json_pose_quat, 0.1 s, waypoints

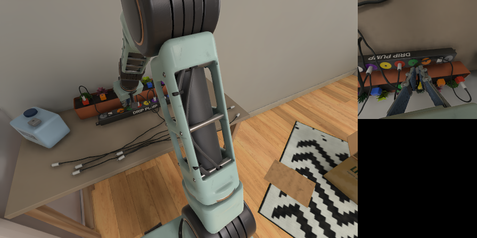R 630 69 863, 54 12 -84, -23 97 -1, 11. Base. Camera -7 100 1347, 63 -30 -71, -43 -90 0
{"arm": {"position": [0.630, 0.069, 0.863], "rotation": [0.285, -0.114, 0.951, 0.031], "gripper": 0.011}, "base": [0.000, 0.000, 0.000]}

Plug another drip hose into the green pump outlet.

{"arm": {"position": [0.621, 0.059, 0.865], "rotation": [0.279, -0.113, 0.953, 0.033], "gripper": 0.000}}
